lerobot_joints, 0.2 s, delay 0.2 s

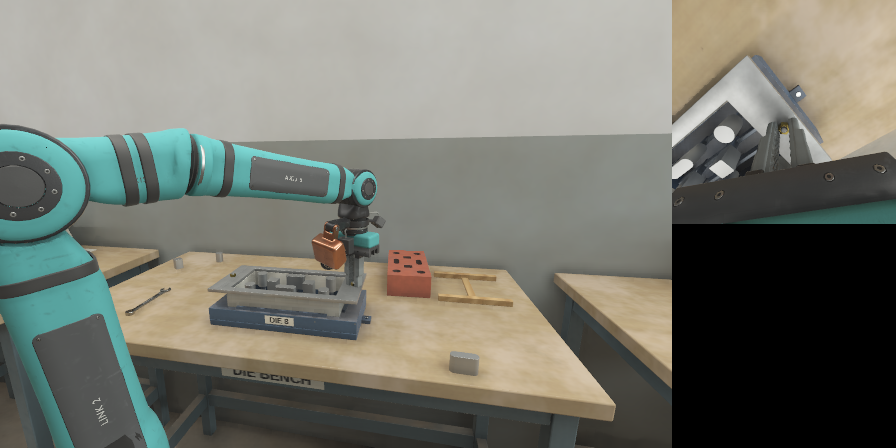R joints 30 -12 112 0 80 170, 463 -235 106, 0 0 -100, -35 -94 0, 13. Camera -264 -402 408, 94 27 -21, 28 -96 -1
{"j1.pos": 30.2, "j2.pos": -12.5, "j3.pos": 112.4, "j4.pos": -0.1, "j5.pos": 80.1, "j6.pos": 170.5, "grip.pos": 12}

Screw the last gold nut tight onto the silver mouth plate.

{"j1.pos": 30.1, "j2.pos": -12.4, "j3.pos": 112.4, "j4.pos": -0.1, "j5.pos": 80.1, "j6.pos": 170.6, "grip.pos": 26}
